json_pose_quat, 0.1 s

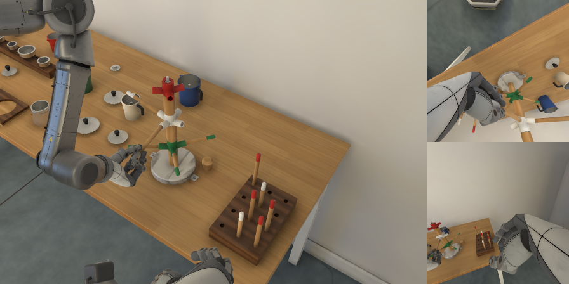R 465 -402 488, 5 64 -76, 100 -9 -1, 30, tips 15 28 134, 25 73 136, 7 74 135, -11 43 72. L 551 75 225, 83 55 -8, -5 21 98, 1, tips 17 -40 134, 26 -56 135, 7 -58 135, -11 -43 62. Base. Camera 364 -648 1026, 35 60 -72, 88 -47 3
{"right": {"position": [0.465, -0.402, 0.488], "rotation": [0.234, -0.693, -0.634, -0.251], "gripper": 0.030, "thumb": [0.015, 0.028, 0.134], "index": [0.025, 0.073, 0.136], "middle": [0.007, 0.074, 0.135], "ring": [-0.011, 0.043, 0.072]}, "left": {"position": [0.551, 0.075, 0.225], "rotation": [0.381, 0.279, 0.680, 0.561], "gripper": 0.001, "thumb": [0.017, -0.040, 0.134], "index": [0.026, -0.056, 0.135], "middle": [0.007, -0.058, 0.135], "ring": [-0.011, -0.043, 0.062]}, "base": [0.000, 0.000, 0.000]}

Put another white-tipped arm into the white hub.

{"right": {"position": [0.465, -0.400, 0.488]}, "left": {"position": [0.548, 0.088, 0.236], "rotation": [0.387, 0.319, 0.696, 0.513], "gripper": 0.000, "thumb": [0.019, -0.050, 0.131], "index": [0.025, -0.051, 0.133], "middle": [0.006, -0.053, 0.133]}}
